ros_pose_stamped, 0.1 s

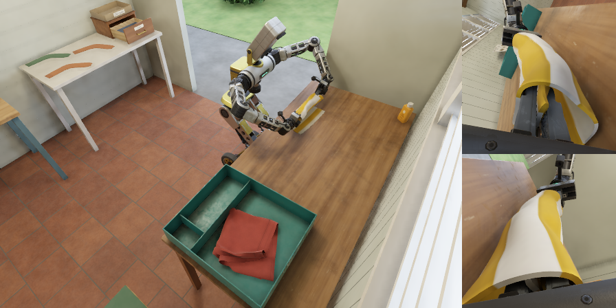R 446 -102 83, -1 99 -16, 24 15 96, 12. L 444 105 83, 1 -99 -15, -24 15 -96, 7. Base. Camera 944 -1368 1180, -44 51 -74, 79 61 -5
right_pose: {position: {x: 0.4460, y: -0.1024, z: 0.0831}, orientation: {x: -0.091, y: -0.755, z: -0.644, w: 0.083}}
right_gripper: {position: 0.0122}
left_pose: {position: {x: 0.4445, y: 0.1054, z: 0.0830}, orientation: {x: 0.095, y: -0.753, z: 0.647, w: 0.073}}
left_gripper: {position: 0.0073}
base: {forward: 0.0000, left: 0.0000, turn_left: 0.000}

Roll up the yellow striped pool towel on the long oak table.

right_pose: {position: {x: 0.4357, y: -0.1021, z: 0.0724}, orientation: {x: -0.084, y: -0.781, z: -0.614, w: 0.075}}
right_gripper: {position: 0.0071}
left_pose: {position: {x: 0.4346, y: 0.1052, z: 0.0726}, orientation: {x: 0.088, y: -0.780, z: 0.616, w: 0.066}}
left_gripper: {position: 0.0048}
base: {forward: 0.0001, left: 0.0000, turn_left: 0.000}
